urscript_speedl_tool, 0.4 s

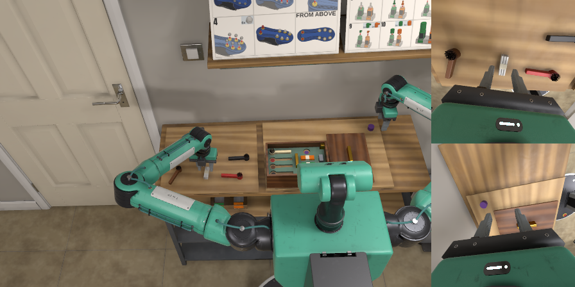R 554 1481 1163, 0 100 0, -3 0 -100, 53. L -184 1573 1043, 0 100 0, 99 0 -14, 40. Base. Camera 1637, -7 80 59, 100 9 0

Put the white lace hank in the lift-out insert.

speedl(in_tool([0.000, 0.000, 0.000, 0.00, 0.00, 0.00]), a=5) # right
rq_move(132) # right
speedl(in_tool([0.001, 0.002, 0.056, 0.00, 0.00, -0.02]), a=5) # left
rq_move(162) # left
set_base([0.000, 0.000, 0.000])
